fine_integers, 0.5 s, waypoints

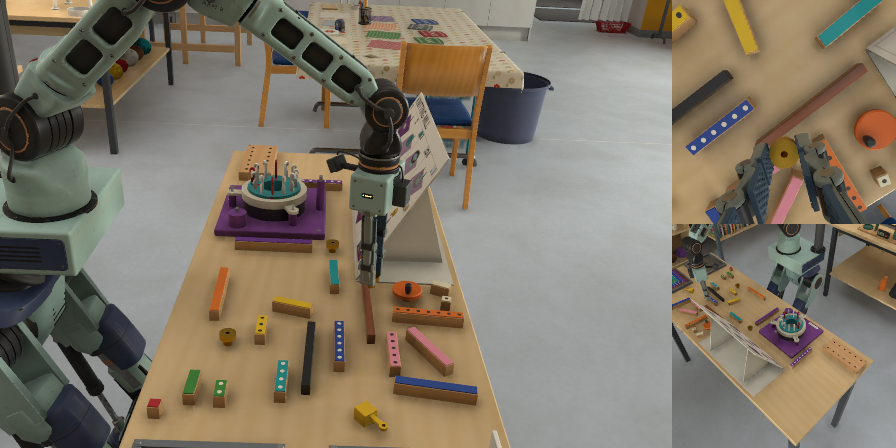R 577 -64 121, 1 0 -100, 37 93 0, 25. Base. Camera 497 -1003 686, 2 89 -46, 100 0 4
57730,-6409,12108,5879,30788,-26,2502,0,0,0

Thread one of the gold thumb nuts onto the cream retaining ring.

54143,5607,13568,-14,31365,-9,1538,-1,11,-2
